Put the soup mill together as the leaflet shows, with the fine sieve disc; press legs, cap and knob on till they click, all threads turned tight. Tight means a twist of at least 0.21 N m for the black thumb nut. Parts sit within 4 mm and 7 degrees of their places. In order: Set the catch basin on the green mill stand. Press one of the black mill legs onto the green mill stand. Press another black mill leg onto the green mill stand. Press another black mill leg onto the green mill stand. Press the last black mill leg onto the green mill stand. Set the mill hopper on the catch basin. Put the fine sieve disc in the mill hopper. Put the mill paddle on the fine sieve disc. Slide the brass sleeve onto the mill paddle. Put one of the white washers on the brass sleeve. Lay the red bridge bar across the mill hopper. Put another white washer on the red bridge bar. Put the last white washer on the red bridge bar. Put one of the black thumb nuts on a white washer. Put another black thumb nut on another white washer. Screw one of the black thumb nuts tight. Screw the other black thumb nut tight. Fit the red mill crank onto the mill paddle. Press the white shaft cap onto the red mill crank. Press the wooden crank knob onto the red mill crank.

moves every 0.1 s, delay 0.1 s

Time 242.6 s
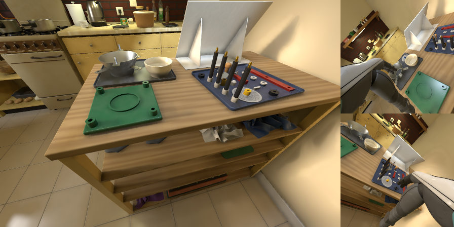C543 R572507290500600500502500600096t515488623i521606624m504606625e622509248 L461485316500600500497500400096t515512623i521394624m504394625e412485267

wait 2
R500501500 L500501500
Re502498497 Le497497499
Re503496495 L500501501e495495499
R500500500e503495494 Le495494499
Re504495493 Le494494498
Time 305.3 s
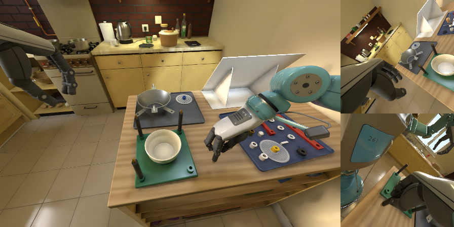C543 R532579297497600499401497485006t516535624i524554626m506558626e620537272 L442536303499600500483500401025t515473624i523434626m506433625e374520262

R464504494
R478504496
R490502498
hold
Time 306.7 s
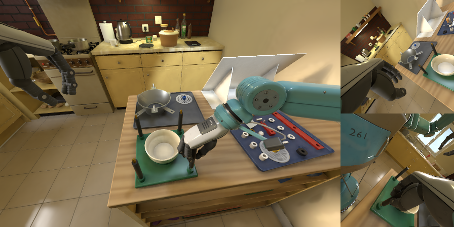C543 R516584295496600499401496486006t516535624i524554626m506558626e610537282 L442536303500600500483500401025t515473624i523434626m506433625e374520262

hold
hold
hold
R500502500t501523491i497489495m499487494
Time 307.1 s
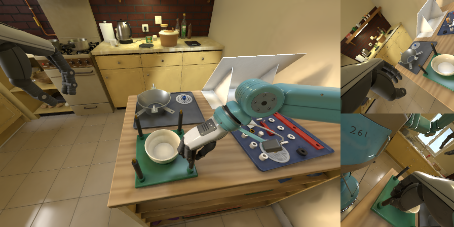C543 R516585295496600499401496485006t516535624i524554626m506558626e610537282 L442536303500600500483500401025t515473624i523434626m506433625e374520262

R500505500t501524490
R500507500t501525490i497489495m499486493
R500506500
R500507500
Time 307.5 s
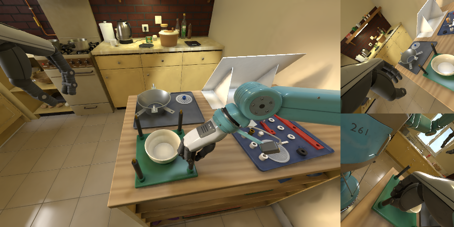C543 R516587295496600499401496485005t515536624i524553625m506558625e610538282 L442536303500600500483500401025t515473624i523434626m506433625e374520262

R500508500
R500511500
R500513501t502526489i497489495m499488494
R499514502
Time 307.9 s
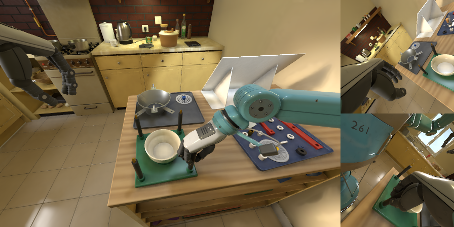C543 R516588295495600500401495486005t516535624i524553625m506557624e610539283 L442536304499600500483500401025t515473624i523434626m506433625e374520262

R499516502e498503502
R500516502
hold
hold
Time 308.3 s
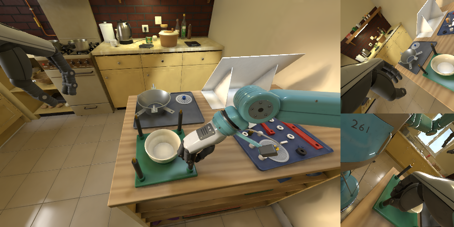C542 R516588295495600500401495486005t516535624i524552624m506556624e610538283 L442536304499600500483500401025t515473624i523434626m506433625e374521262

hold
R499510502
R499506502
R499503502
R499500502
R499499502
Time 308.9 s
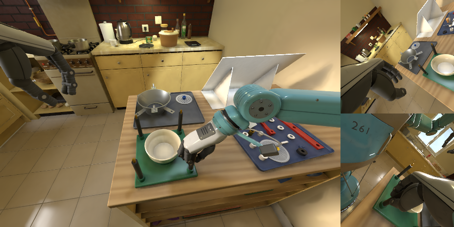C543 R516588295496600500401496485005t516535624i524552624m506557624e610538283 L442536303499600500483500401025t515473624i523434626m506433625e374520262

R499498502
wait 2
Rt501513496i498495498m500494498
Rt500499500i500499500m500499500
Ri500501500m500501500
Rt500499500i500501500m500502500
Rt500499499i500502499m500502499
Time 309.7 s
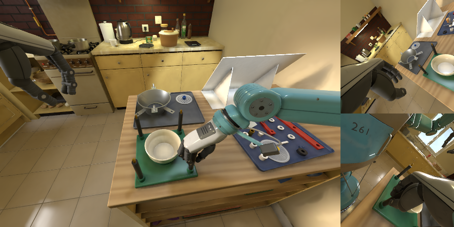C543 R516587295496600499401496485009t516532625i525554625m506558625e610538283 L442536303500600500483500401025t515473624i523434626m506433625e374520262

Rt500498500i500502500m500503500
Rt499497500i500508500m500504500
Ri499509500
Rt499499500i499507500
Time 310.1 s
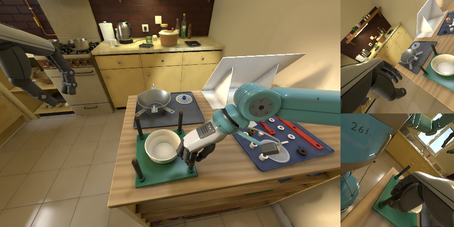C543 R516587295496600499401496485015t516530624i525558625m506561625e610538283 L442536303500600500483500401025t515473624i523434626m506433625e374520262

Rt499501500i499502501
R500494500m501501501 L501503505500497499500i500499500
R500483500t500501500 L503508515500491498500
R500471500 L504513524500486498500
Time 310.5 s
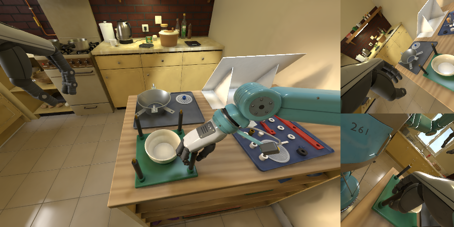C543 R516586295496600499401496485019t515530624i524564626m506563625e610538283 L442536304500600500485500401025t515473624i523434626m506433625e375520262

R500462500 L505517529500483497500
R498461508501501500500t500496500i500503500m500503500e496478500 L506518531500482497500
R495466520502504500500e491481504 L506518531500481497500
R492475533504506500500e486485508 L506518532501481497500
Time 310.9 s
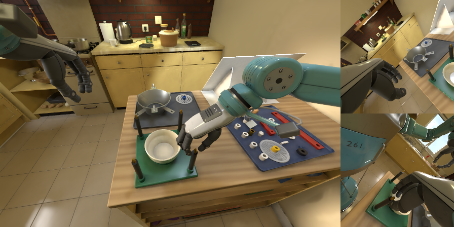C543 R516572296496600500401496486020t515529624i524564626m507565626e609531282 L444543316504600500508500400025t515473624i523433626m506433625e379520269

R490484544505507500500 L506518532502482497500
R489491550505508499500 L506517531502482497500
R488497552505508499500 L506517531502481497500
R488501552506508499500 L506518531502481497500e518502519
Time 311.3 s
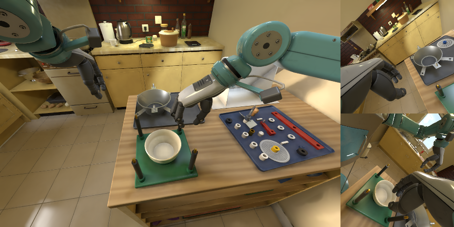C543 R512563314497600507400497496026t515526624i524567626m507567626e602526287 L447550329508600503535500406025t515473624i523433626m506433625e385521278

R488505551506508499500 L506518531502482497500e520500518
R488508551506508499500e475500513 L506517531502482497500
R488511551506508499500e473502513 L506517531503481497500
R488514550506508499500e471504513 L506518530503481497500
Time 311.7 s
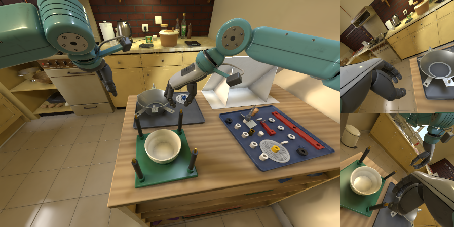C543 R506565336500599514400499507026t515526624i524567626m507567626e591526293 L449558343511599508560500420025t515473624i523433626m506433625e394522287

R489518549506508499500 L506518530503482498500
R489520549506508498500 L507518531503482498500
R489522548506508498500 L507517531503482498500
R489523544505507499500 L506517531503481498500
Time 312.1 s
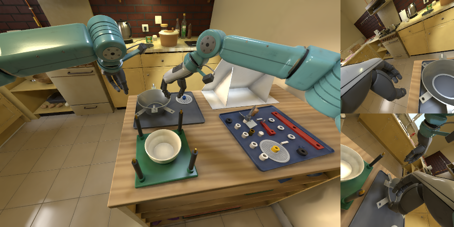C543 R501571357504598521402500519026t515526624i524567626m507567626e577529299 L452565356512598514579500439025t515473624i523433626m506433625e405525295

R491522537 L506518530503481499500
R494517526502501499500 L507518530504482499500
R497511514 L508518531504482499500
R499505506 L507517531503486499500
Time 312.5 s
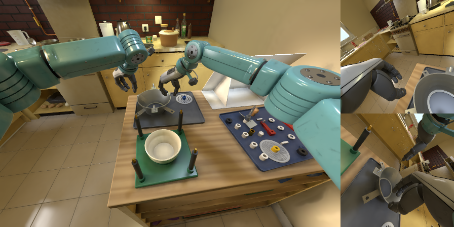C543 R498580372506597524403500525026t515526624i524567626m507567626e562536302 L455573370509597521593500463025t515473624i523433626m506433625e420530301

L507517531
L505514526501499500500
L503508515
L501503506
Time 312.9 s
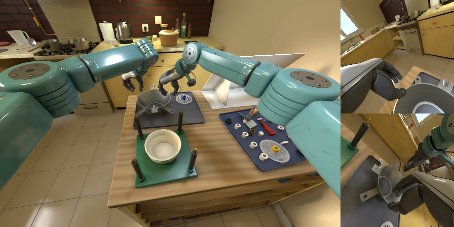C543 R497581374507597525403500525026t515526624i524567626m507567626e560537302 L457580382507597524597499476025t515473624i523433626m506433625e437535305

L500500502
L500500501
hold
hold
hold
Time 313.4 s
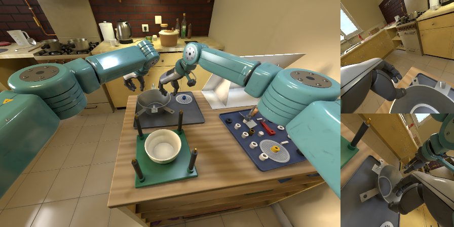C543 R497581374507597525403500525026t515526624i524567626m507567626e560537302 L457581384506597525597500475025t515473624i523433626m506433625e439536305

R500507500 L500507500
R500515500 L499514500
R499522500e500509500 L500522500e499508500
R498524501500500501500t500504500i500496500m500496500e498510501 L501525500501500500500t500498500i500504500m500503500
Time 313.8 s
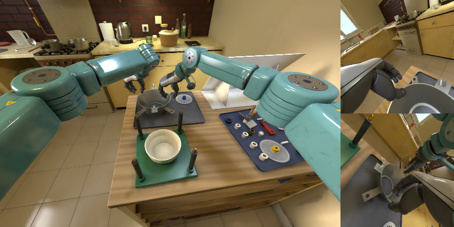C543 R497585374507597525403500525026t515526624i524567626m507567626e561539302 L457585384507597525597500475025t515473624i523433626m506433625e438538305

R497521501t500506500i500494500m500494500 L503521500t500495500i500506500m500505500
R497516501t500506500i500493500m500494500 L502515500i500506500
R498508500t500505500i500493500m500494500 L502508500t500496500i500506500m500505500
Rt500505500i500493500m500494500 Lt500496500i500506500m500505500
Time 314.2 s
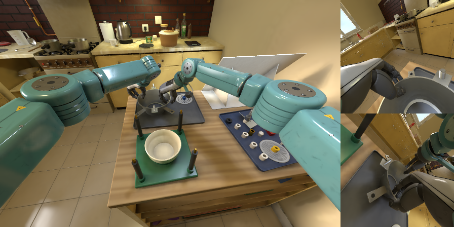C543 R496593374506597525403500525014t515532624i524560626m507561626e560543302 L458593384507596525597500475016t515469624i523439626m506438625e439541305

Rt500505500i500493499m500494499 Lt500496500i500506500m500505500
Rt500505500i500498499m500494499 Lt500496500i500507499m500505500
Rt500501500i500497499 Lt500496500i500506499m500505500
Rt501507497i499494498m499497498 Lt500496500m500505500
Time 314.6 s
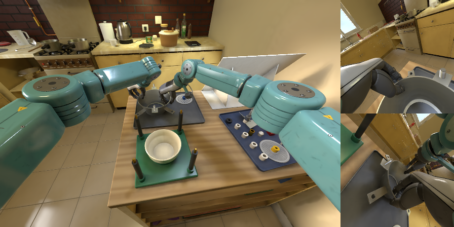C543 R496593374506597525403500525004t515536625i524556626m507554625e560543302 L458593384507596526597500475004t515464624i524446626m506444625e439542305

Rt501514495i498491497m499495497 Lt500496500i500500499m500505500
Rt501514495 Lt500494498i499503499m500502499
R500498500i498492497 L500499500t501487495i498507497m500504496
R500493500 L499493500t502482492i497511496m500506495
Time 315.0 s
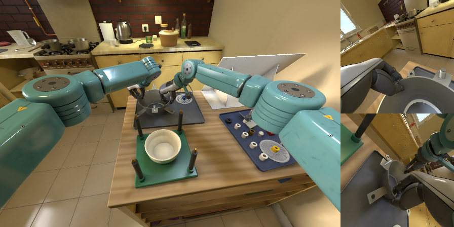C543 R496593374506597525403499525002t516537624i524554626m506553624e560543302 L458593384507596526597500475000t515462624i524447625m506448625e439542305

R500486499500502500500 L500486500500502500500
R499480493500507499500 L501480501500507500500i498511496m499506497
R499477486500511499500 L503477501500511500500t501484494i498511496
R498477482500513500500t501515494i498491497m500495497 L504477499500513500500
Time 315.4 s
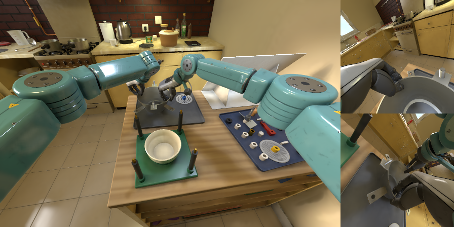C543 R496587373508597525405500531002t516537624i524554625m506553624e561540302 L459587385508597525595500469000t516460623i524448625m506449624e437539305

R498479479500514500500t501517494i497490497m500494497e515469495 L505478497500514501500
R498481477500514500500t501519493i497490496m499493497 L506480495500514501500
R498481476499514500500 L507481493500514500500e482488496
R498482476499514500500 L508482492500514500500e484486496
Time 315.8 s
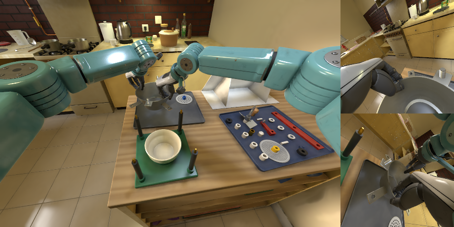C543 R495579363512596523413499549001t515537624i524554626m506552624e569527300 L461578383513597523587500450000t516461624i524448626m506450624e430534304

R498483476499514500500 L508483491500514500500
R498484475499514500500 L509484490500514500500
R497485474500515500500 L510485489500514500500
R497486474500515499500 L510485488500514500500
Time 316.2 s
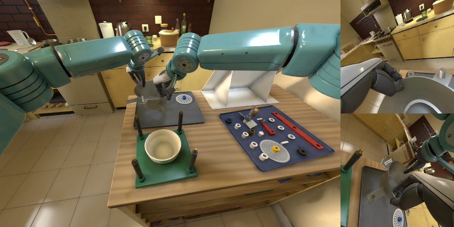C543 R495571353516597520425499566001t515537624i524554625m506552624e570517297 L465572379517597519575500434000t516461624i524448626m506450624e423530302

R496486474499514499500e492478491 L511486487500514500500m500504498
R496487474499514500500e491479491 L511488487500514500500
R496489474499514500500e491481491 L512488486500515500500
R496489474499514500500e488482491 L512488484500514500500
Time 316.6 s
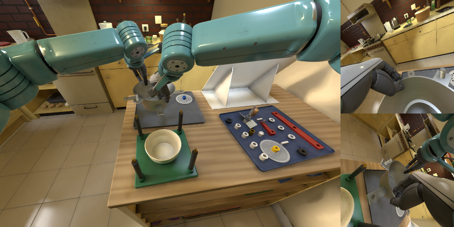C543 R494566342520597516441499580001t515537624i524554625m506552625e568507293 L470566373521597515559500420000t516460624i524448626m506449624e418527300

R496490473499514499500 L512490483500514500500
R495491474499514499500 L512492483500514500500i496512495
R495492474499514500500 L513492483500514500500
R496493474500514500500 L513493482500514500500
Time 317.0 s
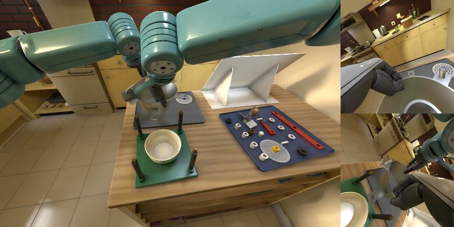C543 R492562330523597511459500591001t515537624i524554625m506552625e562500289 L476562366524597511542500409000t516460624i524448626m506449624e414526299

R496494474500514499500 L514493481500514500500
R495495475499514499500 L514494480500514499500e492497496
R495496476499514500500 L513496480500514499500e492498496
R495497476499514500500e483495495 L514497479500514500500e493499497
